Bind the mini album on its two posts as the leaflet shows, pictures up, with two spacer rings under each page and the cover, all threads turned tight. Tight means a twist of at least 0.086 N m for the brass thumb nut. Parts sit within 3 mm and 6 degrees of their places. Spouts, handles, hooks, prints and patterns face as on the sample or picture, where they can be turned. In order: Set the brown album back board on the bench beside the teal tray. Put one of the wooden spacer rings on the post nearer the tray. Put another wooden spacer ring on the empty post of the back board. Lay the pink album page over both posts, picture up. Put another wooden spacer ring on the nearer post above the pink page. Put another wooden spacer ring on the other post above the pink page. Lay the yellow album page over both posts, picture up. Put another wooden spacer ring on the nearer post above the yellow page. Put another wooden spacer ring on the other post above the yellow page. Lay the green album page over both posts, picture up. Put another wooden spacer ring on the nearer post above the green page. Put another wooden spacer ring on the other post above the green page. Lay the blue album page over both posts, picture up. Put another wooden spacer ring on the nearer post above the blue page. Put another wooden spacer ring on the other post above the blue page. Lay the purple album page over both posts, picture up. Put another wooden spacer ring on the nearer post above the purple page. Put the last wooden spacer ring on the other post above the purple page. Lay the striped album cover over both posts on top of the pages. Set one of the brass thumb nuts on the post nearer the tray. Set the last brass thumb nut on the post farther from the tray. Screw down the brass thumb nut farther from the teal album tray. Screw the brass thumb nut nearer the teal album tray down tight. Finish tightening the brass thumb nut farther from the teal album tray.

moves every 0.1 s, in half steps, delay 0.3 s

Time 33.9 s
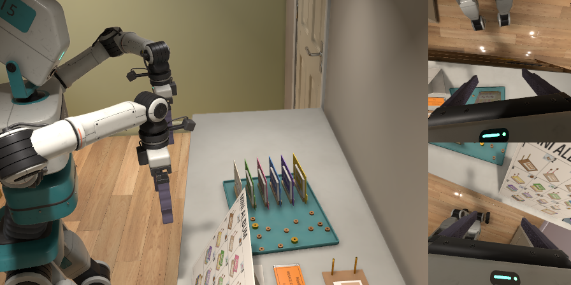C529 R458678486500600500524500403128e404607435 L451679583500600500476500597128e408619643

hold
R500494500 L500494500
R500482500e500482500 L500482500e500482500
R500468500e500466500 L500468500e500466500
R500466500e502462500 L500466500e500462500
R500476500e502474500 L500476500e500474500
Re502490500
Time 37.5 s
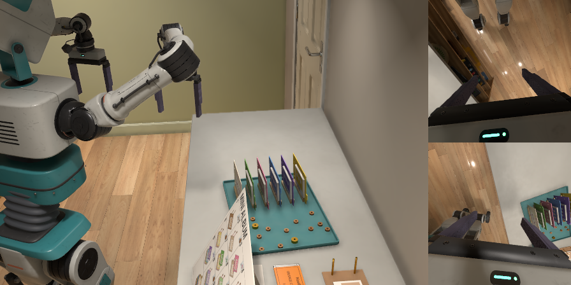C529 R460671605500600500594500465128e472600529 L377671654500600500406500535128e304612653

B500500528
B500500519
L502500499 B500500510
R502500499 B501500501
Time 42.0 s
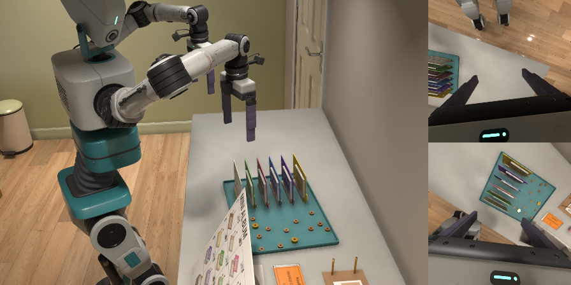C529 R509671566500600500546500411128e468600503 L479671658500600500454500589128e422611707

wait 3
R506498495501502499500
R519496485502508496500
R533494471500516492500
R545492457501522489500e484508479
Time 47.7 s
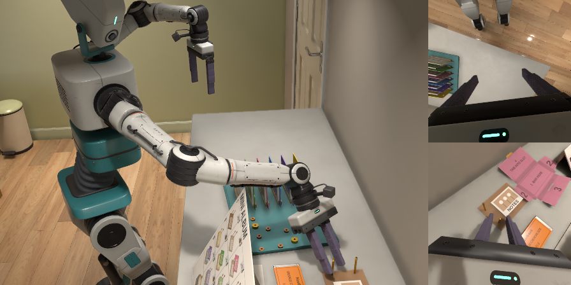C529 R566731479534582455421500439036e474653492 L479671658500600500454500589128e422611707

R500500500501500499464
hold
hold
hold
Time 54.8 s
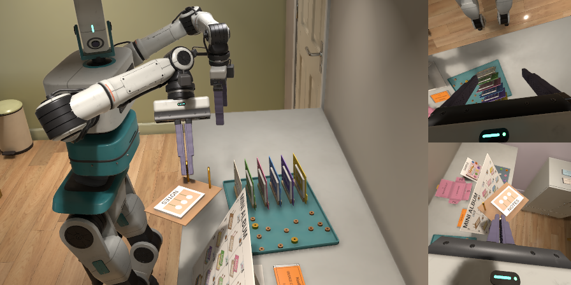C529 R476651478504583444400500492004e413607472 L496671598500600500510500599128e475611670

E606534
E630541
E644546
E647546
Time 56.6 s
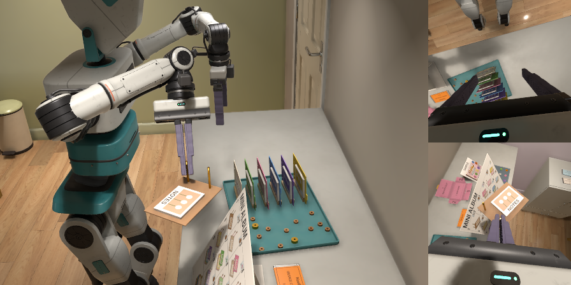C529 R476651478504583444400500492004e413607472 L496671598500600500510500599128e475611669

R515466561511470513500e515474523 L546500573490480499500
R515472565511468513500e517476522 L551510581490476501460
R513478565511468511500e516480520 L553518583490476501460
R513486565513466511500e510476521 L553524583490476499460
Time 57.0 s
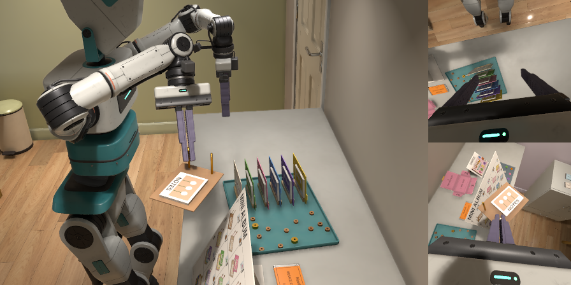C529 R477644485506586449402495480004e415602476 L502668605501600496502504600111e474612677

R513492565513466511500e505474524 L551528583490476501460
R511494567511466509500e508480521 L549532581490476501472
R511498567511464507500e514490515 L547538579490476501500
R511502565511464507500e515494512 L544540574490478501500
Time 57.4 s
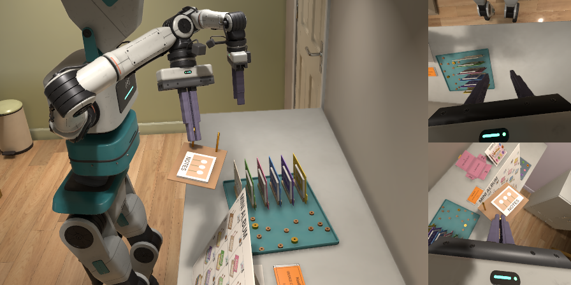C529 R480639500510591459411489456004e418597481 L513671623502599488484512598050e470617693

R509506565511466507500 L537542560492482501500
R509510565511466505500 L529542547494486501500
R509514565510464503500 L517534528
R507516566510464503500 L507526513500496500500
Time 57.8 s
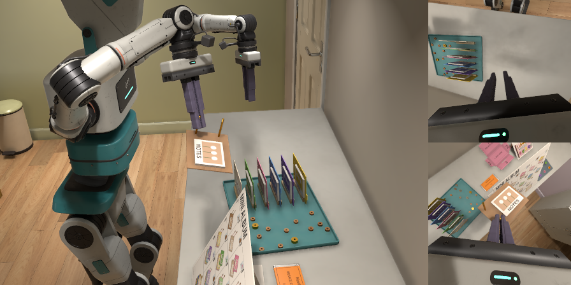C529 R483639514514594470427489433004e421594485 L523679641503598480467520592022e466624703

R507518566510464503500 L502512504
R505522568510464501500e517504506
R505526568510464499500e515504506 L500500500
R505528566508464499500e519508506
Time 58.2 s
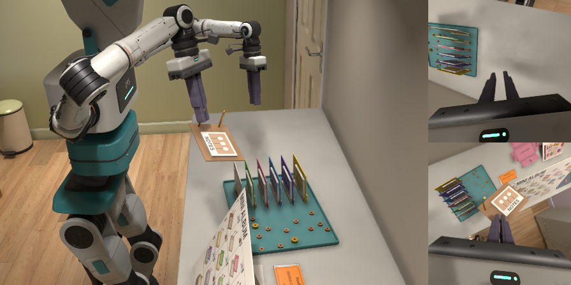C529 R485642529517597482448493415004e425594487 L528687648504597478460522589022e464629707

R505532566508462499500e523512506
R505536566510462497500e526520503
R505538566510464495500e528524501
R503540566508464495500e529522505
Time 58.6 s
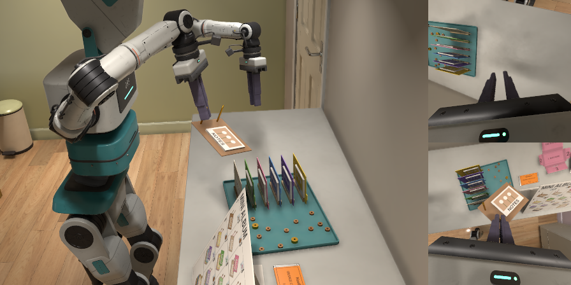C529 R486647544520598493474499403004e429596488 L528687648504597478460522589022e464629707

R503544568508464495500e529520507
R503548568507464493500e527520507
R501550566507464491500e527522507
R501552566509464491500e529524509
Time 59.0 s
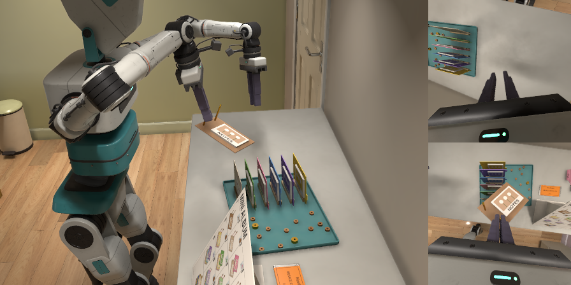C529 R487656559523597506502505400004e436600490 L528687648504597478460522589022e464629707

R501558566509464489500e529526511
R501562566507466487500
R499564566507466487500
R499568566507466487500
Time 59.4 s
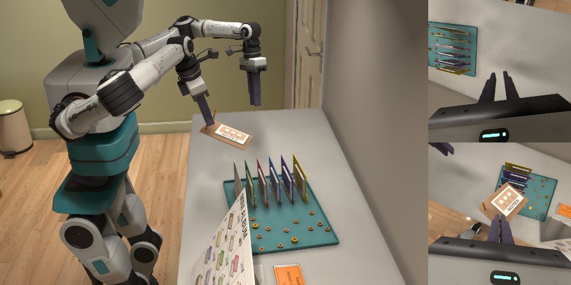C529 R487667574525595518530510405004e442605492 L528687648504597478460522589022e464629707

R499574564507466487500
R499578566506466485500e537538528
R497584565506468483500e538540532
R497586563506468483500
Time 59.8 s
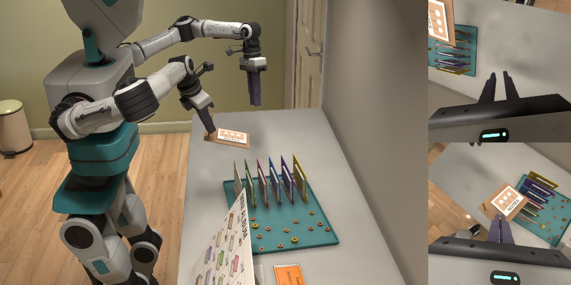C529 R487682589528591530555510417004e450612496 L528687648504597478460522589022e464629707

R496588559504470483500
R496588553504474483500
R496580539505482487500
R498572522503490494500
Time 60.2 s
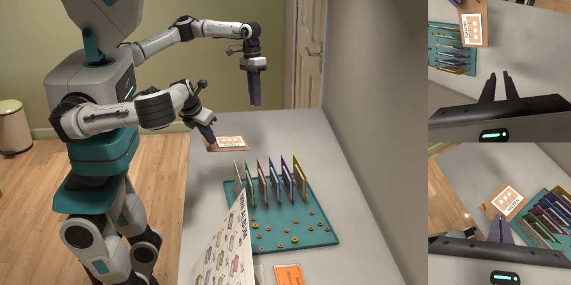C529 R487700603529587541575506434004e459621504 L528687648504597478460522589022e464629707

R503570508500496496500
R502568502
R502554498
R500538498
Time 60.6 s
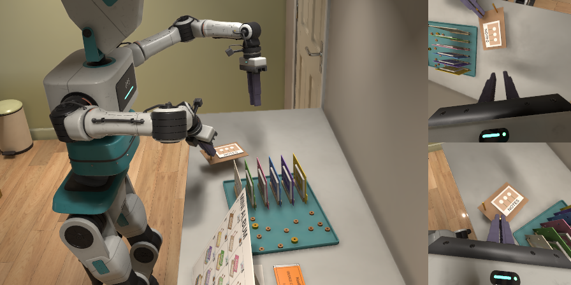C529 R486718612529583548585501447004e465635510 L528687648504597478460522589022e464629707

R500524498
R500514500
R500506500
hold
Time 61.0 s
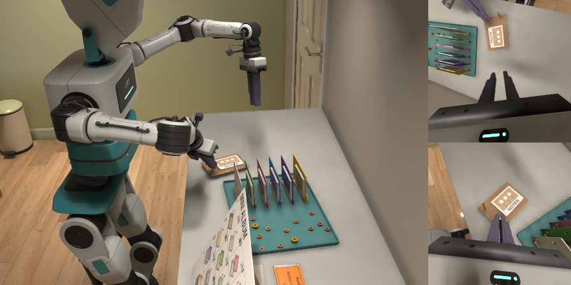C529 R486730612530583547585500447004e466644512 L528687648504597478460522589022e464629707

hold
R500502498500500500520
hold
hold
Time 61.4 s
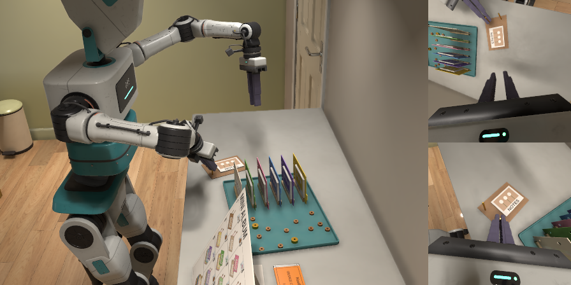C529 R486732613530583548585500447004e465646512 L528687648504597478460522589022e464629707

hold
hold
hold
R500490500
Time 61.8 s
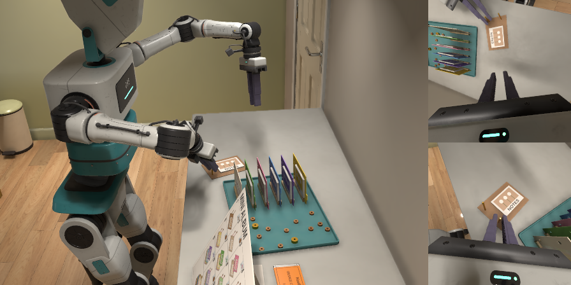C529 R486732612530582548585500447023e465646511 L528687648504597478460522589022e464629707

R500474500
R500458500
R500446502
R499444490500502502500e493448489
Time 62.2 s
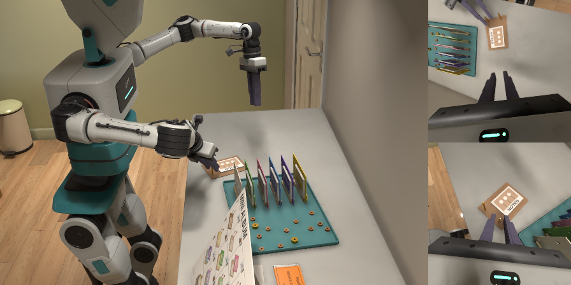C529 R486730612530582548585500447024e465646511 L528687648504597478460522589022e464629707

R495454472499506506500
R494468444495510513500
R495476416494516517500
R499484396492522519500
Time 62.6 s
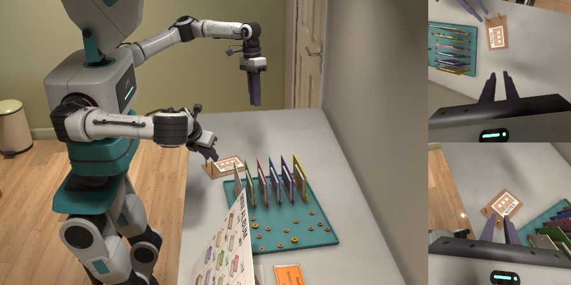C529 R486719611530583547584500446024e465637510 L528688648504597478460522589022e464629707

R504492389490524521500
R512496386490526523500
R520500387490528521500e454486447
R526504387488528519500
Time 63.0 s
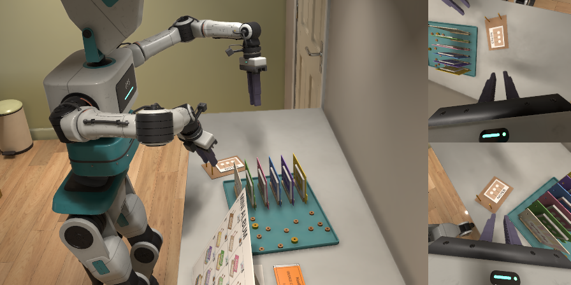C529 R485714591525588539575508435024e457628498 L528687648504597478460522589022e464629707

R530506390486528520500
R537508393486528520500
R543510395486528518500
R549512398486528516500e498500498
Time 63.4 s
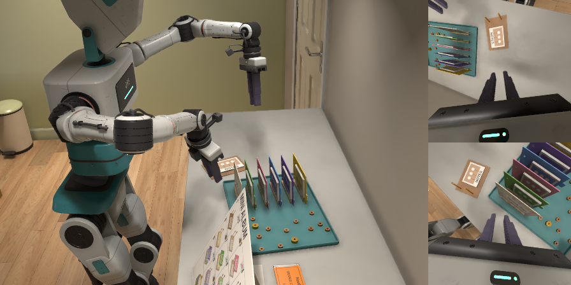C529 R489714567518594528558513420024e447626485 L528687648504597478460522589022e464629707

R556514401486530516500e511498511
R562516407483528514500
R565522410483528512500
R564526423485526510500
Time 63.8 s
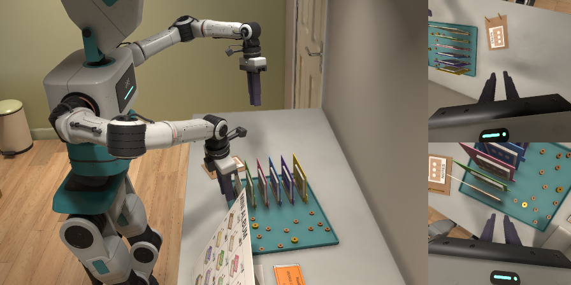C529 R499717544509598516538511408024e443627482 L528687648504597478460522589022e464629707

R560530439487522507500
R546530459490514505500
R528526477494508501500
R515518488
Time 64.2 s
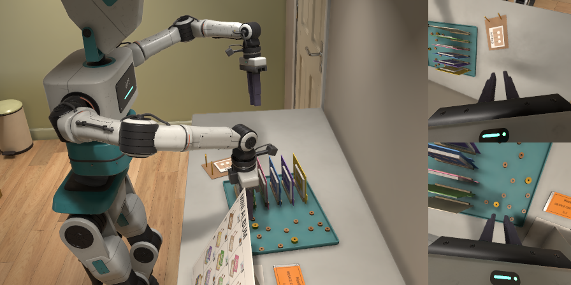C529 R513722526502600504518504402024e449629487 L528687648504597478460522589022e464629707

R506508495498502498500
hold
hold
hold
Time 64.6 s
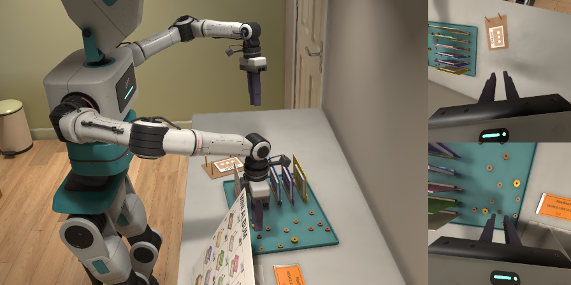C529 R518727521500600500512500401024e454633492 L528687648504597478460522589022e464629707

R500504500
R500508500
R500510502
R500512502
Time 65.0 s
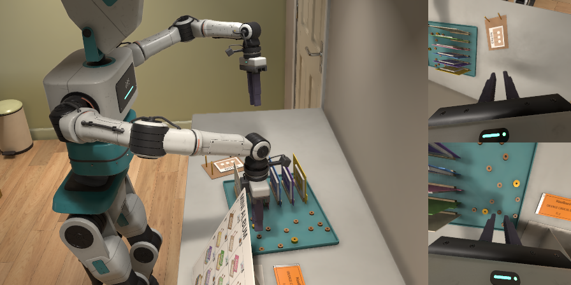C529 R519727521500600500512500401024e454633492 L528687648504597478460522589022e464629707

R500512500
R500512500
R502510500
R502510500
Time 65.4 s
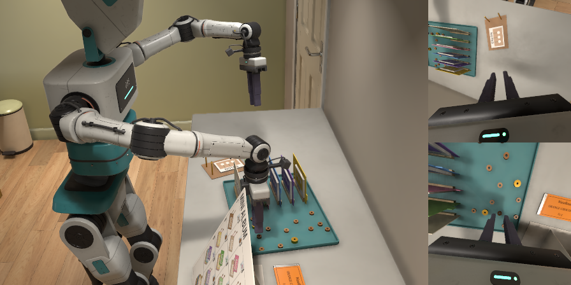C529 R519729521500600500512500401024e455634492 L528687648504597478460522589022e464629707

R500512502
R500512502
R500512500
R500512500
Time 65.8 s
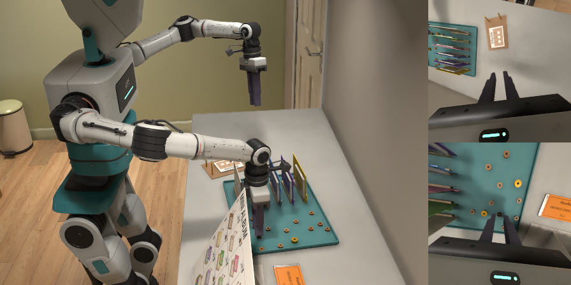C529 R519731521500600500512500401024e455636492 L528687648504597478460522589022e464629707

R498510500
R500510500
R500512500
R500512500
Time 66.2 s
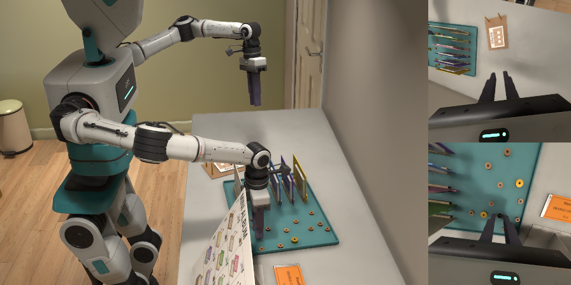C529 R519734521500600500512500401024e455637493 L528687648504597478460522589022e464629707

R500512500
R500510500
R500510500
R500508500
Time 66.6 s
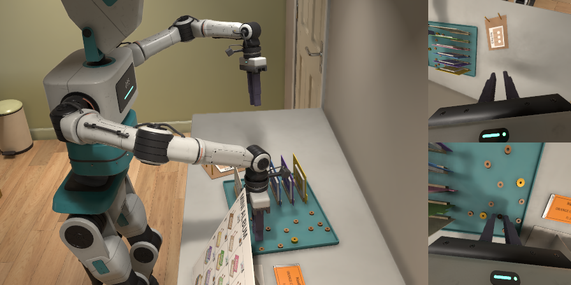C529 R519736521500600500512500401024e456639493 L528687648504597478460522589022e464629707

R500508500
R500500500
hold
hold
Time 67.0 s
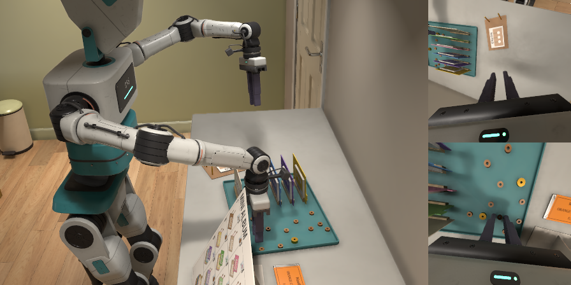C529 R519738521500600500512500401024e456639493 L528687648504597478460522589022e464629707

hold
hold
hold
hold
R500498500500500500476
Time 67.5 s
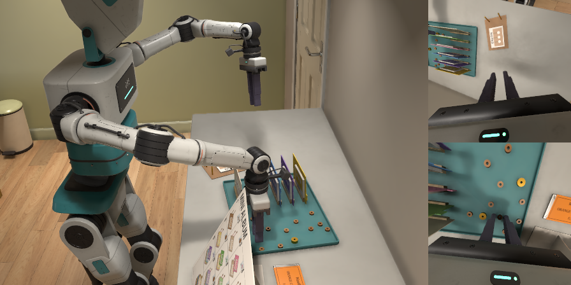C529 R519738521500600500512500401024e456639493 L528687648504597478460522589022e464629707

hold
hold
hold
hold
hold
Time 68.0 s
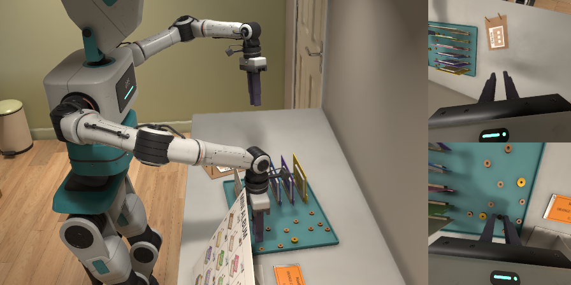C529 R519737521500600500512500401024e456639493 L528687648504597478460522589022e464629707

R500498500
R494488505
R485476514
R469466530
